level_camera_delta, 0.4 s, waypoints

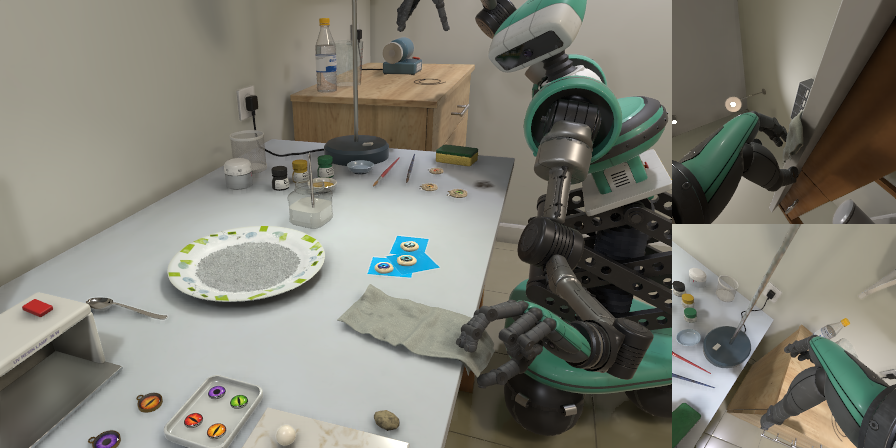R 222 91 1409, 0 100 0, -93 0 37, 96, tips 15 -12 123, 21 106 124, 4 106 125, -13 107 122, -28 104 102. L 163 419 503, -85 30 -43, 39 91 -15, 40, tips 15 -19 124, 23 -74 125, 6 -75 125, -10 -40 66, -21 -39 60. Camera 414, -1 42 91, 100 3 0

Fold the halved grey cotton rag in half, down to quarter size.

R500500500 L494503502499500500500t500501500i500499500m500500500r500500500l500500500
